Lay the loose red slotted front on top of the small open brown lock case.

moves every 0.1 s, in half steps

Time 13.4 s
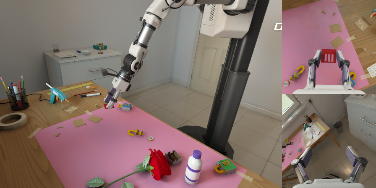C525 R493536618428556460481540590096e559432657 L467591427451585479461500592045e532476449

R504470501e484470491 L504468501e499478504
hold
hold
hold
hold
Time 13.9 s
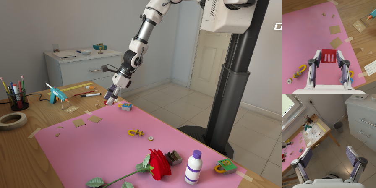C525 R493532618428556460481540590096e557428657 L467588427451585479461500592045e532473449

hold
L513502489498498499500
L521506481496496495500
L536514467495494489500
L549518457496492485500
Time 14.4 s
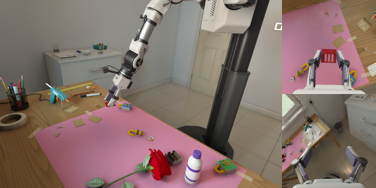C525 R493532618428556460481540590096e557428657 L469589424453585478460502592045e532473448

L563520447499492482500
L570518445501494481500
L577518445504496481500
L583516447507498483500
L590516447515502489500
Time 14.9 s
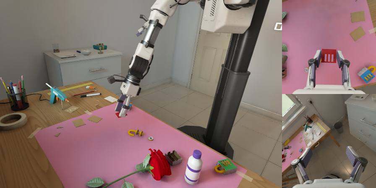C525 R493532618428556460481540590096e557428657 L483594412467591476456508590045e536474438

R503498500 L596512446524508498500
L603512447525510506500
L604508449519510511500
L605508451511506515500
L607504452504504518500
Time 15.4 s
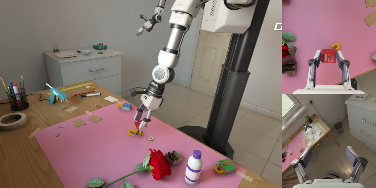C525 R494532618428556460481540590096e557428657 L507597397464593494462491592045e550473416

L610502451500502517500
L614500449493498517500
L611500450488494513500
L606500453483490510500
L593500461481490506500
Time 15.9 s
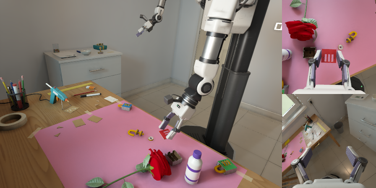C525 R494532617428556460481540590096e557428657 L533598384452587488460491591045e570473399

L574498470483492503500
L556498477487492501500
L537498487491494499500
L522498494
hold
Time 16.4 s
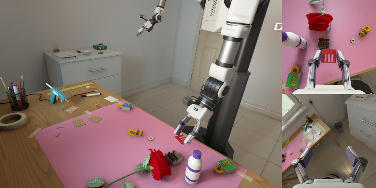C525 R493532618428556460481540590096e557428657 L545598379452585477455500589045e579474394

hold
hold
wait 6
L502496504
hold
L500496503
